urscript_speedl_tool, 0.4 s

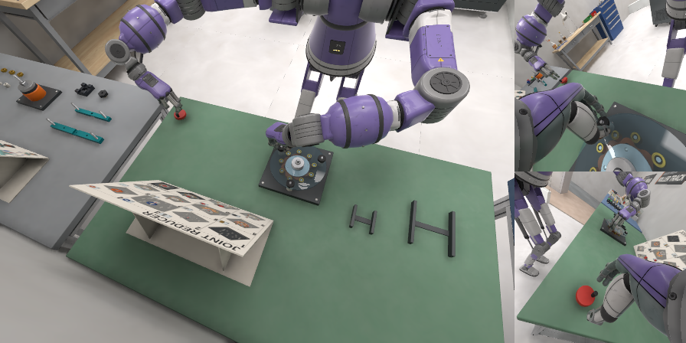R -377 624 640, 0 100 0, 86 0 -52, 59, tips 15 10 124, 24 84 125, 7 83 126, -10 40 66. L 30 640 439, 0 100 0, 64 0 -76, 14, tips 19 -32 123, 24 -63 126, 4 -59 124, -10 -43 55. Base. Camera 696, -7 88 48, 100 8 0

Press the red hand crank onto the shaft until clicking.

speedl(in_tool([0.000, 0.000, 0.000, 0.00, 0.00, 0.00]), a=5) # right
rq_move(98) # right
set_thumb([0.000, 0.000, 0.000]) # right
set_index([0.000, 0.000, 0.000]) # right
set_middle([0.000, 0.000, 0.000]) # right
set_ring([0.000, 0.000, 0.000]) # right
speedl(in_tool([-0.002, 0.000, 0.000, 0.00, 0.00, 0.66]), a=5) # left
rq_move(255) # left
set_thumb([-0.005, 0.000, 0.000]) # left
set_index([0.000, 0.000, 0.000]) # left
set_middle([0.000, 0.000, 0.000]) # left
set_ring([0.000, 0.000, 0.000]) # left
set_base([0.000, 0.000, 0.000])
